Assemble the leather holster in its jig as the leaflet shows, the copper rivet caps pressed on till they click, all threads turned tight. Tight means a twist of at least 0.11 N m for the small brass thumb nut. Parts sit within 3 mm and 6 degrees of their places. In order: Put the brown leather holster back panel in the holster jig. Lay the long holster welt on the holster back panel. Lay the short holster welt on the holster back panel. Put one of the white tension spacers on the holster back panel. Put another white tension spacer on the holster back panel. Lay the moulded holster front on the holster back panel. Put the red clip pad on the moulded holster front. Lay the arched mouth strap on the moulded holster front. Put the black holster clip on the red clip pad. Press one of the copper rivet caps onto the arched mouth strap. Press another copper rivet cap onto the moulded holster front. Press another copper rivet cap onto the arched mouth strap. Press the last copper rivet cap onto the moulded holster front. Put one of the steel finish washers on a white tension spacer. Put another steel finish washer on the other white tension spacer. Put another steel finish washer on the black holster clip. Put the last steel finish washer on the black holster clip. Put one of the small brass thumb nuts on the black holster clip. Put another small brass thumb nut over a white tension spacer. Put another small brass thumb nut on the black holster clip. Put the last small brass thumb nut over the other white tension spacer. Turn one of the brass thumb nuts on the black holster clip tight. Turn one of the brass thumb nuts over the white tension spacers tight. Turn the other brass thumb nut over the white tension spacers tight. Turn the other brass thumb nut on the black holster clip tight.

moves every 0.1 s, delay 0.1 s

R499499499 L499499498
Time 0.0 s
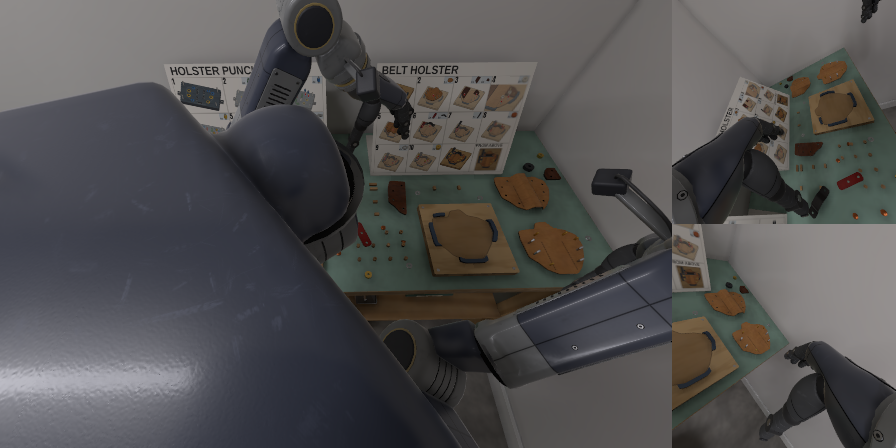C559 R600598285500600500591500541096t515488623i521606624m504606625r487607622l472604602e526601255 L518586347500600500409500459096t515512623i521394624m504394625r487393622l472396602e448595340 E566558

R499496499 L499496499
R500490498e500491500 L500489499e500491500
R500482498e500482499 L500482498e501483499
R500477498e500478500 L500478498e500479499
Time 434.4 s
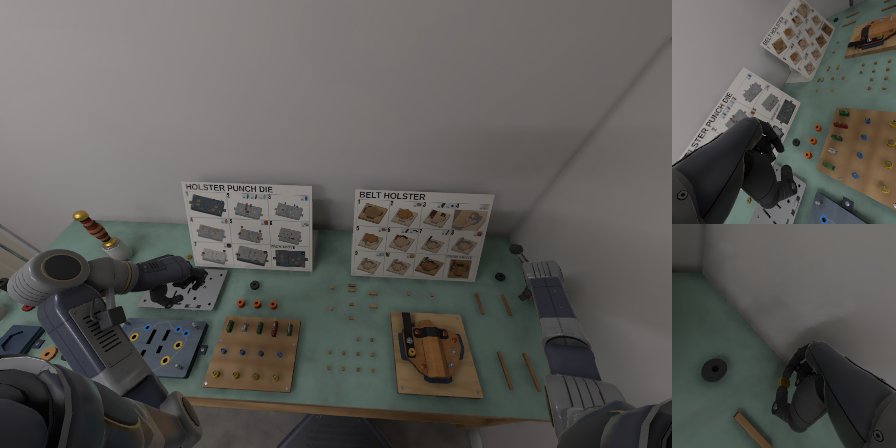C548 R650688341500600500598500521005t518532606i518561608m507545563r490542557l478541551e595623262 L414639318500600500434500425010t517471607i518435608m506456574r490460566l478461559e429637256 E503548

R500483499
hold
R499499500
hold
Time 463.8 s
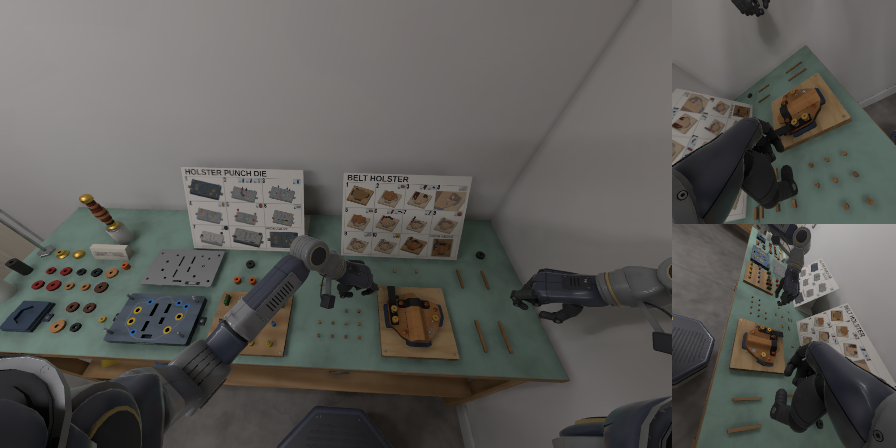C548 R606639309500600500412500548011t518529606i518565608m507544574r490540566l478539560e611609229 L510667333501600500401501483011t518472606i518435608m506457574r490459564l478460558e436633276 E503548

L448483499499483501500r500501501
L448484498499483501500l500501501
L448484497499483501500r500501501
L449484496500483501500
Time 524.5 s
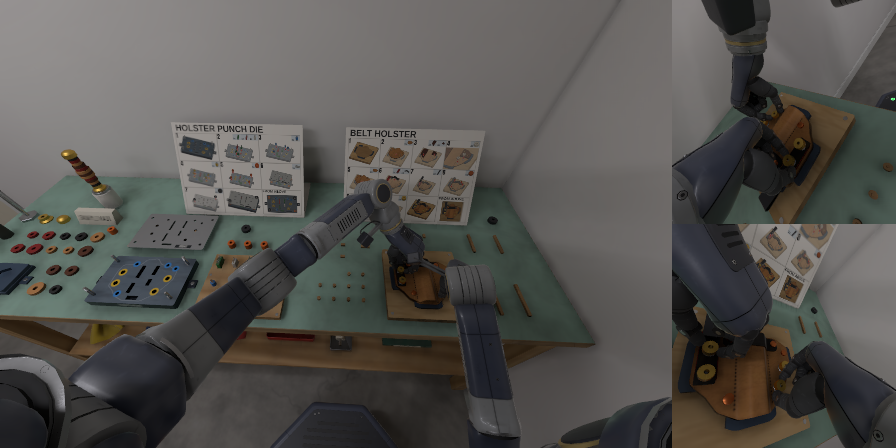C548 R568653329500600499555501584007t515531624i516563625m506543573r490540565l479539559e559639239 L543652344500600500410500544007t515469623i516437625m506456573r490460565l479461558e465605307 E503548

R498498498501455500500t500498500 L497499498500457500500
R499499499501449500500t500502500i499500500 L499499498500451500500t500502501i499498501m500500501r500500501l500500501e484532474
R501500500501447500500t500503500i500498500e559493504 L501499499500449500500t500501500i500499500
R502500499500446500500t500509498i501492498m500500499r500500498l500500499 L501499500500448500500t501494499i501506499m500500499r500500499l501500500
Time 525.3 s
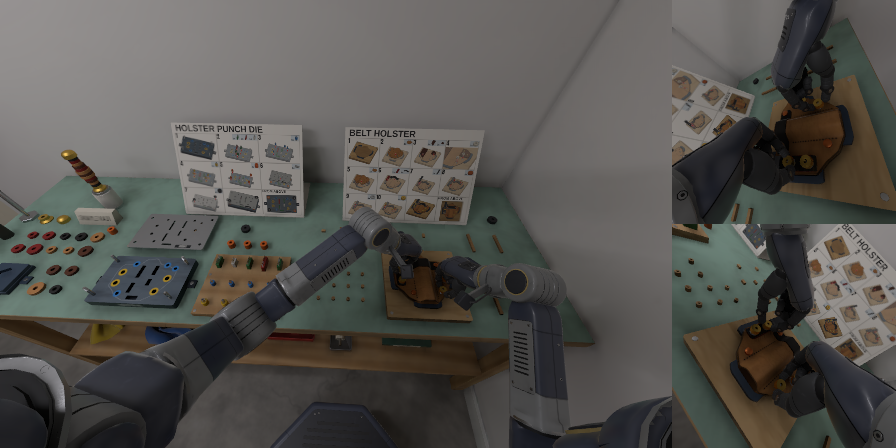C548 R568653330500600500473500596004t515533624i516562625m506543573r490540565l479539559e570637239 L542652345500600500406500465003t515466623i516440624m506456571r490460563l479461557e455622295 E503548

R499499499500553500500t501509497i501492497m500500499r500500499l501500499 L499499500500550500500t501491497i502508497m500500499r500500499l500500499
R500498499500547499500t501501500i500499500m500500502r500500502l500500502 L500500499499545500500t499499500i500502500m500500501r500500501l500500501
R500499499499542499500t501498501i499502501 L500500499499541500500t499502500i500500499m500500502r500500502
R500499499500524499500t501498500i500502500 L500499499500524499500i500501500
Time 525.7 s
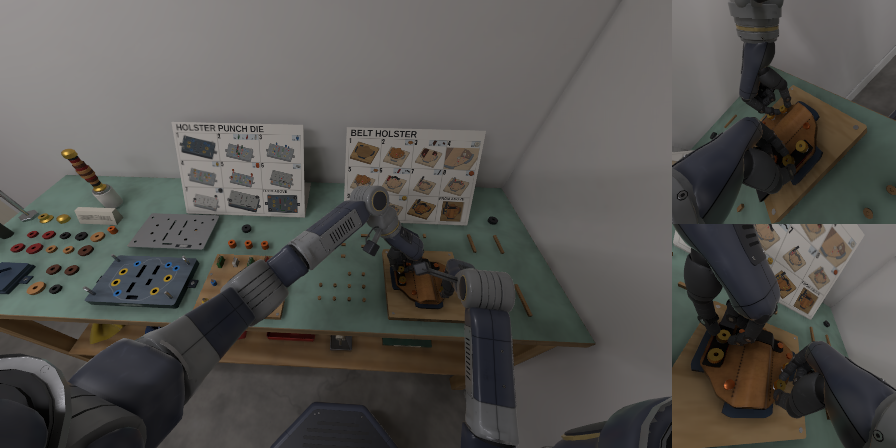C548 R568653329499600499546501589004t514533624i516562625m506543572r490540564l479539558e554640237 L543652345499600500406499535004t516466623i516438625m506456570r490460562l479461556e462610305 E503548

R500499499501491499500t501499500i500501500m500500501 L500499499500491499500
R498499498500466500500 L498499498500467500500i500501500
R498498499500455500500 L497499497500457500500
R499499499501450500500t500499501i499501501m500500501r500500501l500500501 L499499498500452500500t499501501i499498501m500500503r500500502l500500502
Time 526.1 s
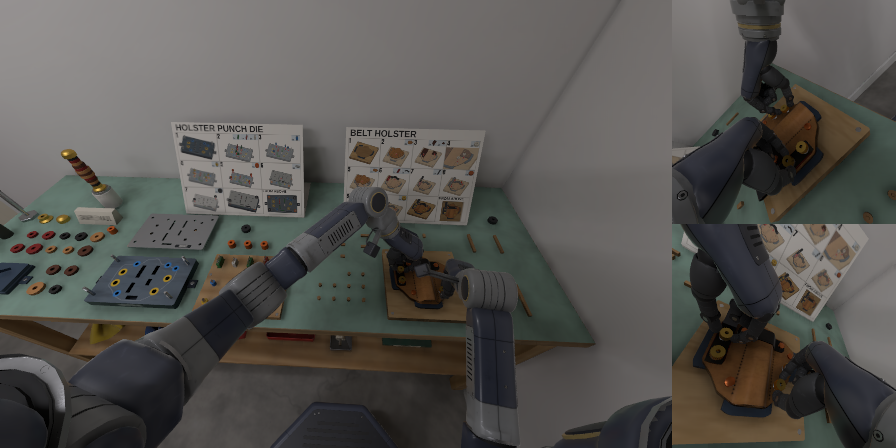C548 R568653329499600499527501596007t515531624i516564625m506543574r490540565l479539559e554640237 L543652344500600500401500516006t515468623i516437625m506456571r490460563l479461557e461611304 E503548

R501500499501447500500t501500500i499500500 L501499500500449500500t500499500i500502499
R501500499501447500500t501506499i501494499m500500499r500501500l500500499 L500499500500449500500t500492498i501510497m500501500r500499500l500500501
R501499499500469500500t500502499i500497499m500501500r500500501l501500500 L500499499500470499500t502484495i503517495m500500497r500500497l500500497
R500499499500511501500t500508498i501492498m500500499r500500499l500500499 L500499499500511500500t502484495i503516495l501500497
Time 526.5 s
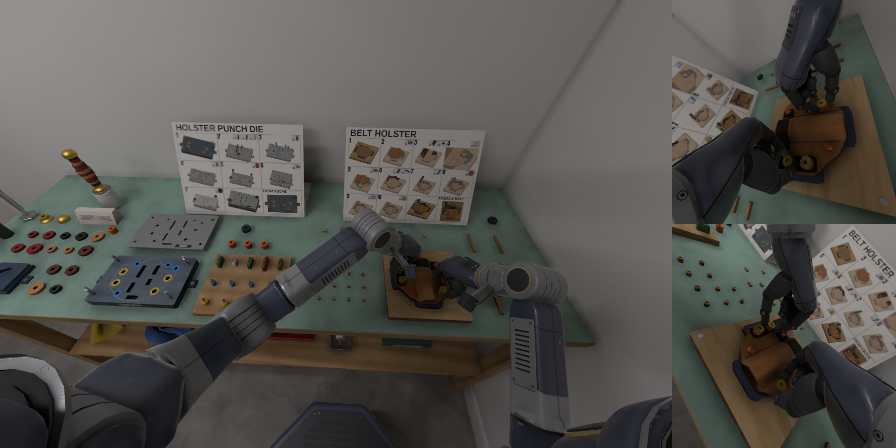C548 R568653330501600500454500589004t515533624i516562625m506543574r490540565l479539559e571637240 L543652344500600500416500447004t514467623i516439624m506457573r491460564l479461558e455622295 E503548

R498499499500542501500t501513496i502486496m500500497r500500497l500500498 L498500499500541501500t503484495i502514495m500500497r500500497
R497499499500553500500t502517494i503484494l501500497 L497500499500551500500t502483495m500500497r500500497l501499498
R498499499500553499500t502511497i502490497m500500499r500500499l501500499 L498500499500551500500t501489497i501509497m500500498r500500499l500500499
R500499499500548499500t501502499i500499499m500500502r500500502l500500501 L499500499500546500500t499498499i501503499m500500501r500500501l500500501
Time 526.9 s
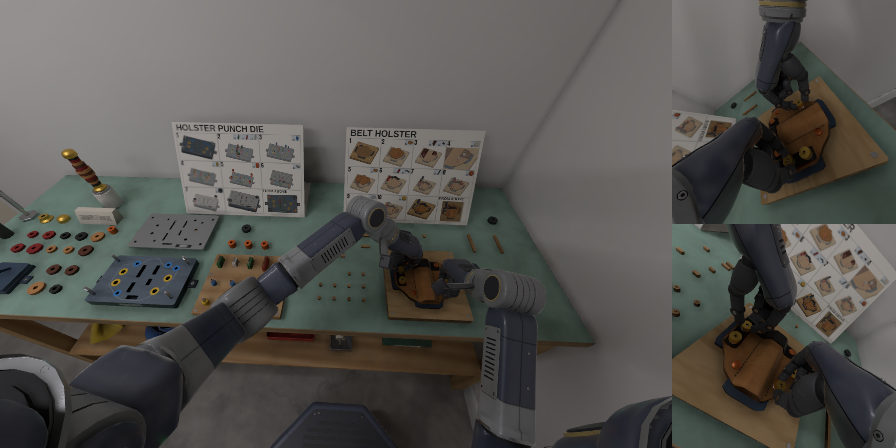C548 R568653330499600500512500599003t514534623i516560625m506544571r490540563l479539557e557640238 L543652345499600500400499501002t516465624i516439625m507456569r491460561l479460555e457617300 E503548

R500499499500544500500t501498500i499502500 L500500499499542500500t499502500i501500500m500500502
R500499499500526499500t501498500i499502500l500500502e530498508 L500499499499525499500t499503500i501500500
R500499499500492499500l500500501 L499499499500492499500
R499499498500467500500 L498499499500468500500
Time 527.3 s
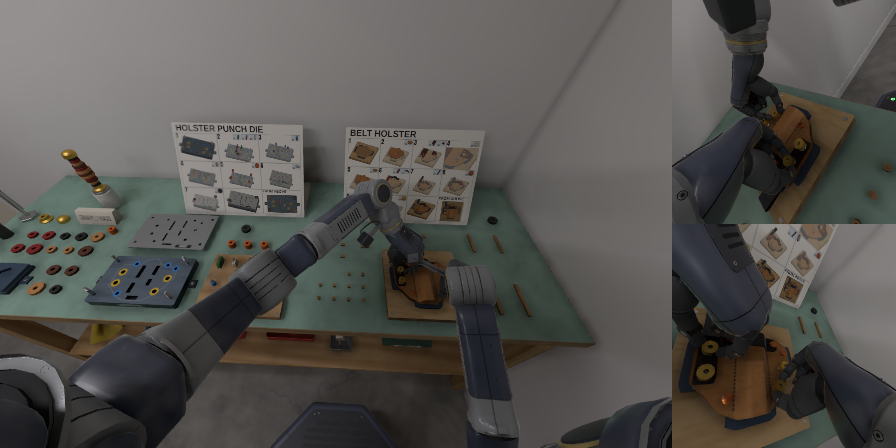C548 R568653329500600499555501584007t514531624i516562625m507544573r490540565l479539559e558639239 L543652345500600500410500544006t516468624i517438625m507456570r491460562l479461556e466605307 E503548

R498498499501456500500 L498499498500458500500
R499499499501451500500 L499499498500454500500
R501500499500449500500m500500501r500500501l500500501e556494504 L500499499500451500500i499500500m500500504r499500504l500500503
R501500499500448500500t501507498i501493498m500500499r500500499l500500499 L500499500500450500500t500494499i499506498m500500502r499500503l500500502
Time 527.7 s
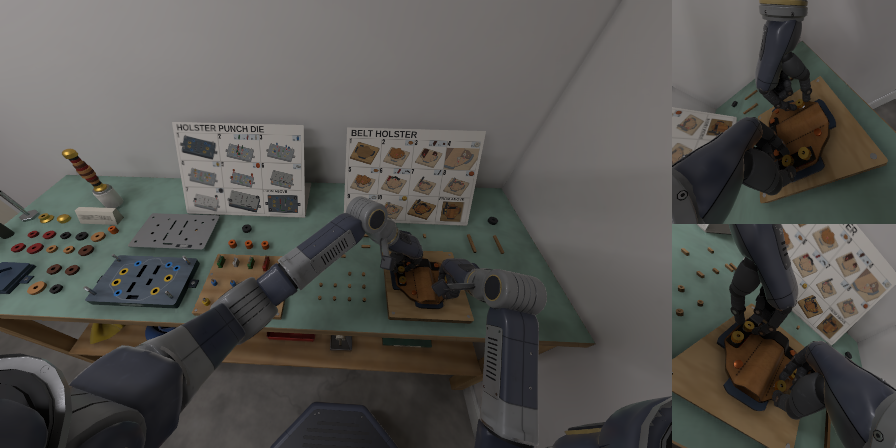C548 R568653330500600500490500599007t515531624i515563625m507544573r490540565l479539559e558639238 L543652344499600500402499480007t515468624i517437625m507456570r491460562l479461556e457617300 E503548

R500499499501464500500t502514496i502487496m500500497r500500497l501500497 L500499500500466499500t501488497i501513496m500500499r500499499l500500499
R499499499501505500500t502516495i503484495 L500499499500505500500t502484495i502516495m500500497r500500497
R498499499500539500500m500500497r500500497l501501497 L498499499500537500500i502514495m500500497r500500497
R497499499500552500500m500500497r500500497l501501498 L497499499500549500500t502483494i502514495m500500497r500500497l501499498
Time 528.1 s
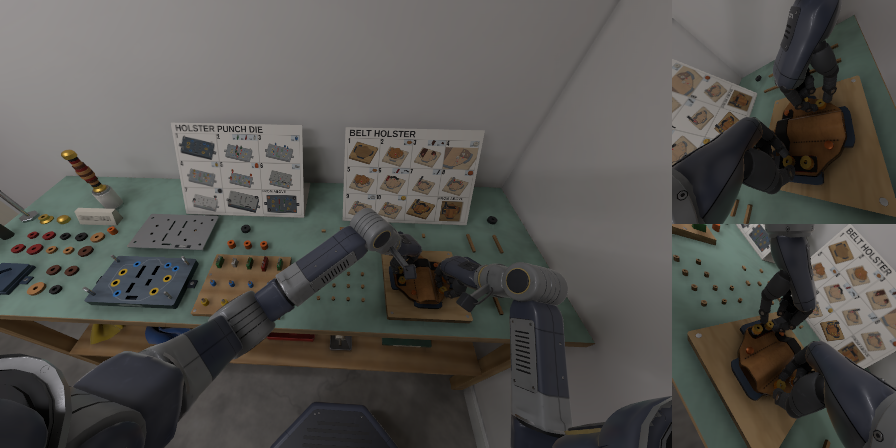C548 R568653330500600500468500595003t515534623i517560624m507544571r490540563l479539556e571637239 L542652344499600500408499460003t515466623i516440624m507456570r490460562l479461556e455622295 E503548

R498499499500553500500i501486495m500500497l500501498 L498500499500551500500t501484495m500500497l501499498
R500499499500548500500t503515495m500500497r500500497l500500498 L500500499500547500500i503516494m500500497r500500497l501499498
R500499499500543500500 L500499499500541499500m500500497r500499497l500500498
R500499499500537499500t504515495m500500497r499501497l500501498e542497513 L500499499499535499500
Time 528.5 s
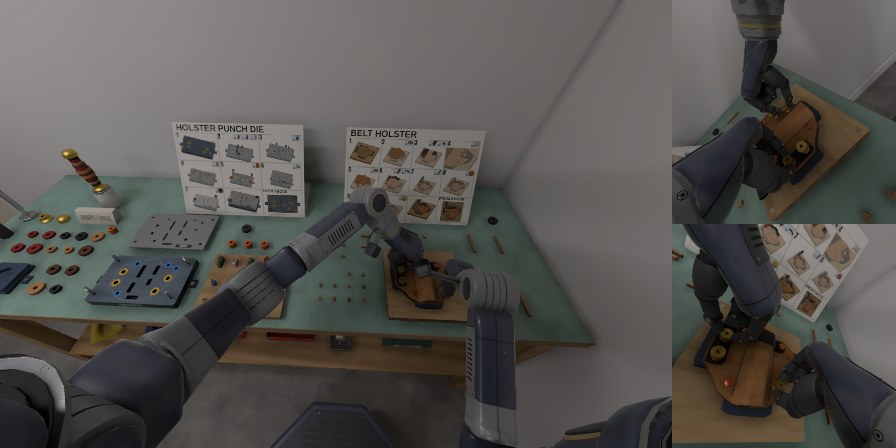C548 R568653329499600500542501591003t514534623i516560624m507544567r491540559l479540553e552640237 L543652345499600501405499531002t516465623i516439625m507456567r490460559l479459554e461611305 E503548

R500499499500521499500 L499499499499520500500t500487495i502515495m500500497r500499498l500499498
R500499499500507499500i502487495m500500497 L499499499500506500500t500487496i502514496m500499498
Rm500501498r500501499l500501499 Lt500488496i502513496m500499498r499499499l500499499
R498499499500500500500
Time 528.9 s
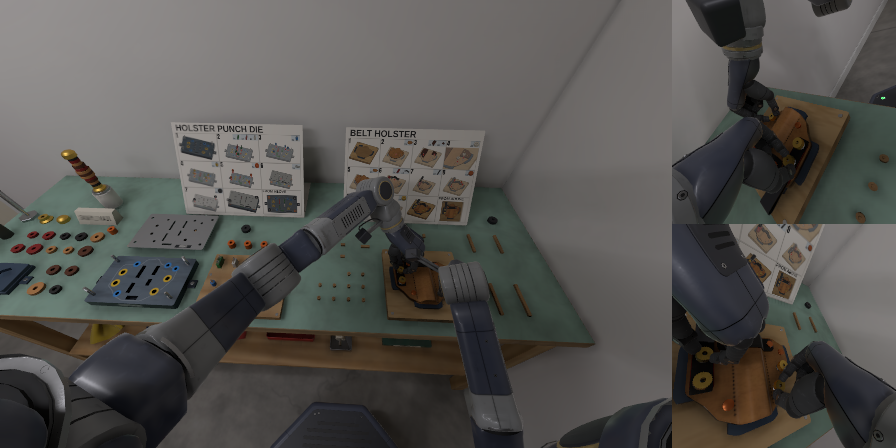C548 R568653329500600500565500576003t515534623i516560624m507544564r490541557l479541552e562639241 L543652345500600500416500554003t516465624i516439625m507455563r490459557l479459551e468602308 E503548

R499499499 Lt500490497i502511496r500499499
Rr500501499 Lt499493498i501509497r500499499
Rt502511497i502491497 Lt500495498i501506498
R499499499500499500500t500503499i500497499 L499499498500499500500t500498500i500502500r499500500
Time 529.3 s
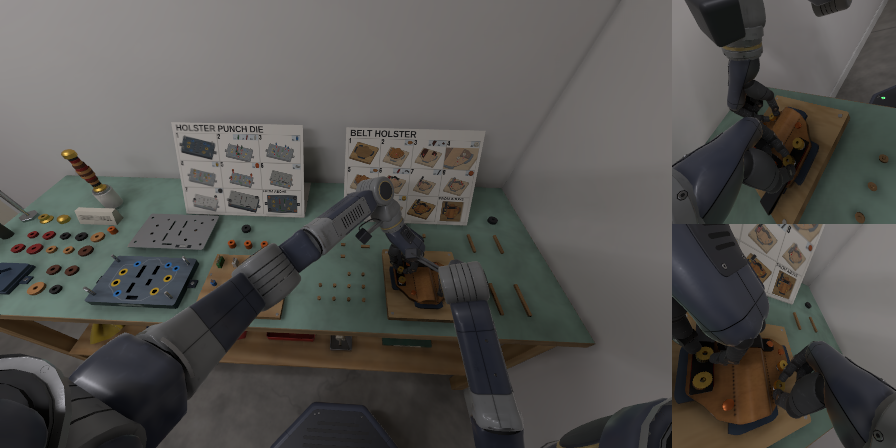C548 R568653330500600500564500576004t515534623i516560624m507545563r490542556l478542551e563639241 L543652345500600500415500553004t515466624i516439625m507455563r490458556l478458551e468602308 E503548

R499499499500494500500t500499500i500501500r500499500 L499500499500495500500t501500500i500499500r500501501
R499500498500479500500t500498500i500502500 L499500499500481500500t500501500i500498500
R499499498500465500500i500501500 L498500499500467500500t500502500i500497500
R499498499501457500500 L498499498500459500500
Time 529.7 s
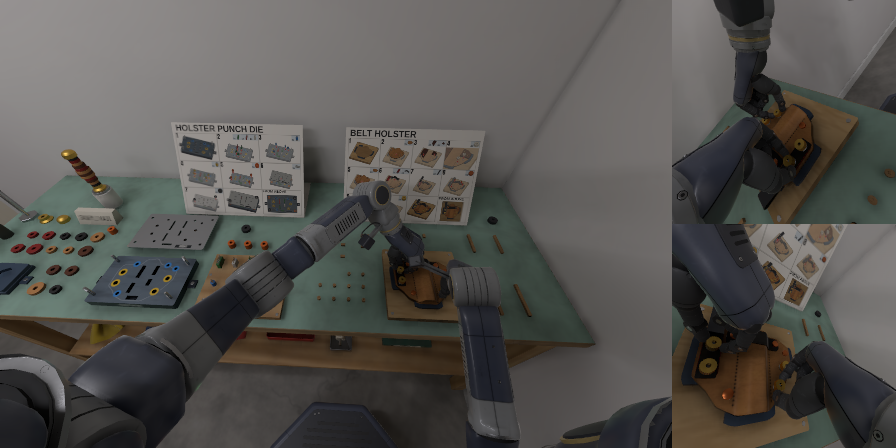C548 R568653329499600499546501589007t515532624i516563625m507545563r490541556l478542551e557639238 L543652344499600500406500535007t515468624i516437625m507455563r490458557l478458551e464606307 E503548

R499499499501451500500 L499499499500453500500
R500500499501448500500i500501500m499499511r500499510l501497509e554494502 L500499499500450500500t500499500i500501500m499501511r500501509l501503508
R501500499500448500500t501507499i501494499m499499510r500499508l501497507 L501499499500450500500t500493498i500507498m499501510r500501508l501502507
R501500498500459500500t502514496i502487496m500500504r500500503l500499503 L501499499501461500500t501486496i502513496m500500505r500500503l500501503
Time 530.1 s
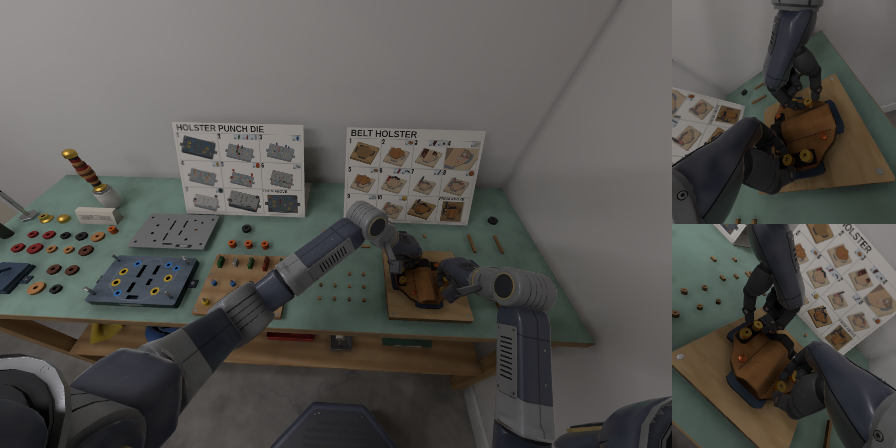C548 R568653330500600500473500596007t515531624i516563625m506543569r490540562l479539556e565639238 L543652345500600499407499464007t515468624i516436625m506457569r490460562l479461556e455619298 E503548

R500499499500497500500t502516495i502485495m500500497r500500497l500500497 L501499499501497500500t502483494i503516494m500500497r500500497l500500498e498499502
R498499499500534500500i502485495r500500497 L499499499500532500500i502514495m500500497r500500497l501500498
R497499499500549500500t501515495i502485495m500500497r500500497l501501498 L497499500500547500500m500500497r500500497l501499498
R498499499500552500500t502514496i502487496l501501498 L498499499500550500500t501486495i501512496m500500498l500500498
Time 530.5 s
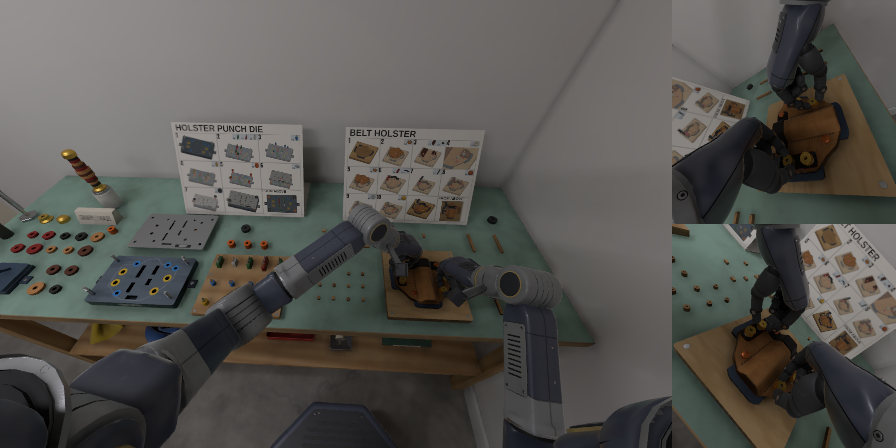C548 R568653330500600500483500599003t514534623i516560624m506544568r490540561l479539555e568638238 L542652345499600500404499474002t516465623i516439624m506456569r490460561l479461556e454620298 E503548

R500499499500549499500t502506498i501494498m500500499r500500499l500500499 L500499499499547500500t499494498i501506498m500500499r500500499l500500499
R501499498500543499500t501500500i500501500m500500502r500500501l500499501 L500499499499541500500t499501500i501501500m500500501r500500501l500501501
R500500498500538499500t501499500i500502500m500500502r500500502 L500499499499536499500t499502500i501500500
R500499499500514499500i500501500l500500501 L500499498500513499500
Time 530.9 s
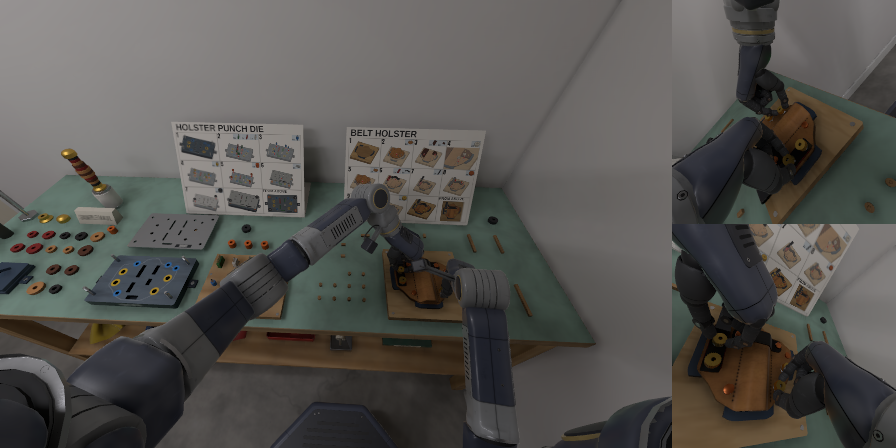C548 R568653329499600500551501586005t514533624i516561625m506544568r490540560l479539554e555640238 L543652345499600500408499539004t516466623i516437625m506456568r490460560l479461555e462608307 E503548

R500499499500481500500 L499499498500482500500t499500500
R499499498500462500500 L497499498500464500500
R498499499501453500500 L498498498500455500500
R499499499501448500500t501498501i499502501m500500505r500500505l500500505 L500499499500450500500t500502501i499497501m500500506r500500505l500500504e486530474
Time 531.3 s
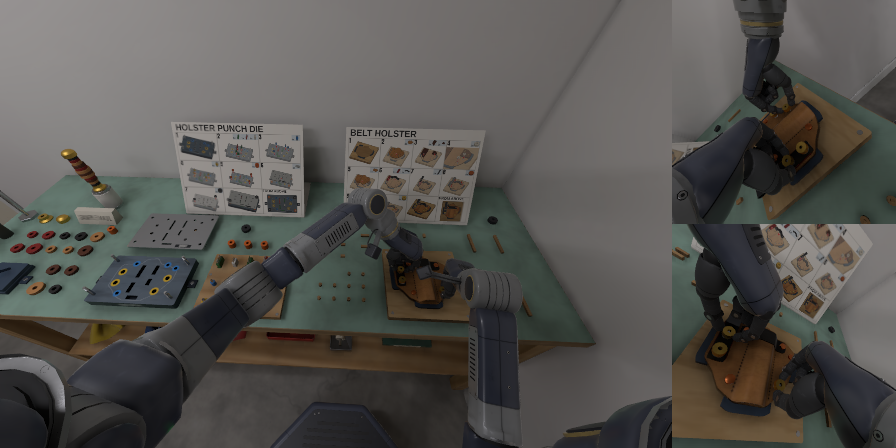C548 R568653329500600499522501598006t514532624i516563625m506544569r490540561l478539555e554640237 L543652344499600500401499511006t515467623i516437625m506456568r490460561l479461555e459611305 E503548

R501500499501447500500t501505499i500496499m500500504r500500504l500500504 L501499500500449500500t500496499i499504499m500500505r500500504
R501500499500449500500t501512497i501488497m500500501r500501500l501500501 L501499500500451500500t501489497i501512497m500500501r500499500l500499500
R500499499500480500500t502518494i503483494m500500497r500500497l501501497 L500499499501481500500t502483494i503517494m500500497r500500497l501499497
R499499499500522501500 L499500499501521500500i502514495r500500497
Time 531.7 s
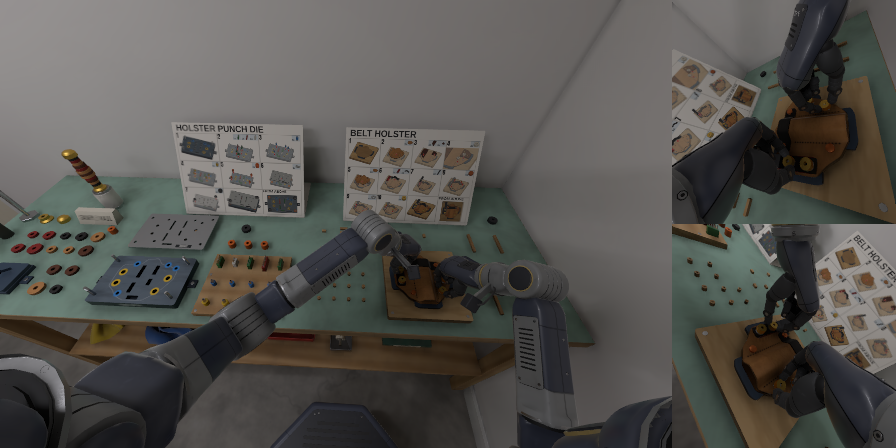C548 R568653330501600500451501587003t515534623i515561625m507544572r490541564l479539558e574636240 L543652344500600499417500445003t514466623i516439624m507456572r490459563l478461557e455622295 E503548

R497499499500546500500m500500497r500500497l500500498 L498500499500544500500t502484495m500500497r500500497l501499498
R497499499500553499500i502485495m500500497l500500498 L498499499500551500500t501486496i501511496m500500497r500500497l500500498
R499499499500551500500t502509497i501492497m500500499r500500499l500500499 L499500499500550500500t500493498i501507498m500500499r500500499l500500499
R500499499500546500500t501501500i500499500m500500502r500500501l500500501 L500500499499544500500t500500499i501501500m500500502r500500501l500500501
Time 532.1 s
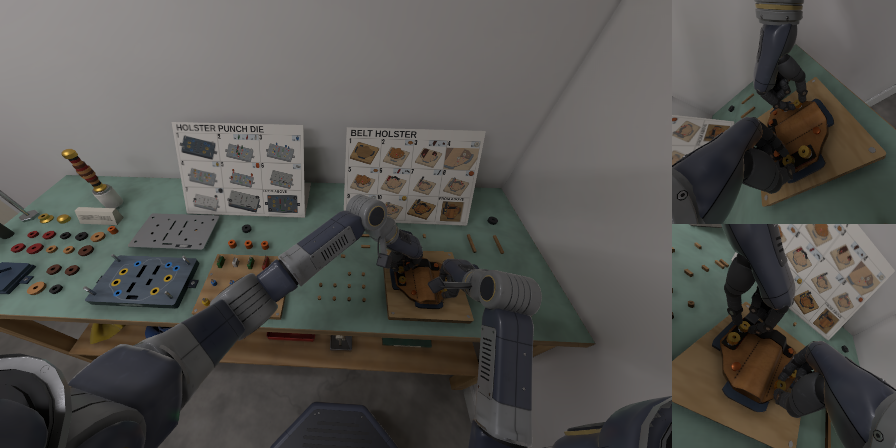C548 R568653330499600500516501599003t514535623i516561625m507544568r491541560l479540555e556640238 L543652345499600501400499505002t516465623i516438624m507456568r490459560l479460554e457616301 E503548

R500499499500541499500t501499500i500501500m500500502r500500502e534498509 L500499499499539500500t500502500i501500500m500500502r500500502
Rt501498500i500501500 Ll500500501
R500499499500489499500 L500499499500489500500
R499499498500466500500 L498499498500468500500
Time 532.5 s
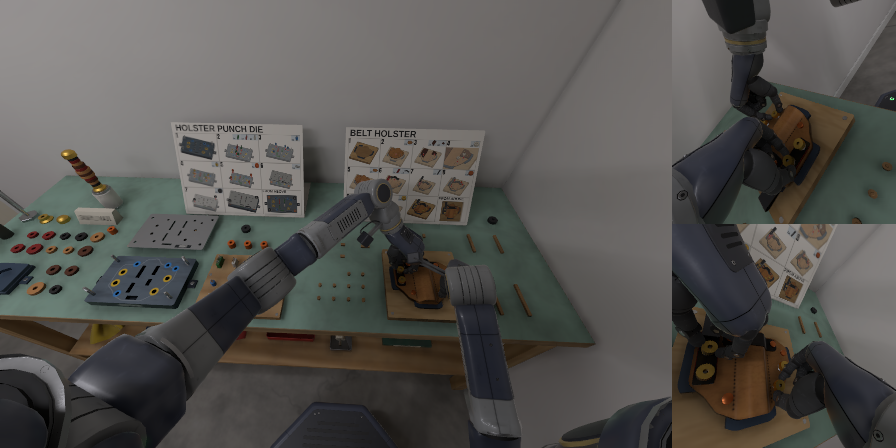C548 R568653329499600500555501584006t514532624i516562625m507544570r491540562l479540556e559639239 L542652345499600500410499544006t516468623i516438625m507456570r490459561l479460555e465604308 E503548

R498499498500456500500 L497499498500458499500
R499499499501450499500t501498501i499502501m500500503r500500502l500500502 L500499498500452499500t499501501i498497501m500500503r500500503l500501502e484533473
R501500499501446500500t501501500i499498499m500500504r499500504l500499504 L501499499500449500500t499499500i499501500m500500504r500500504l500501504
R502500499500445501500t501509498i500491497m500500501r499500501l500500501e575483507 L500499500500448500500t500492498i500509498m500500501r499500502l500500502
